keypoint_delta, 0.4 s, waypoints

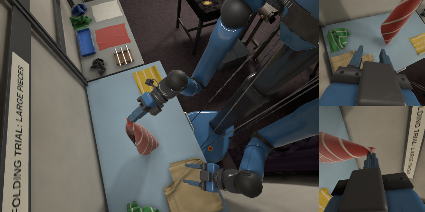R -125 551 195, -76 46 -45, -42 -89 -19, 3. L 93 689 -2, -75 64 13, 17 0 99, 51. Base. Camera 1826, -4 91 41, 100 4 0

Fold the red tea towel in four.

R503497503498491496503498496 L499499500502502500502502500 B500500500
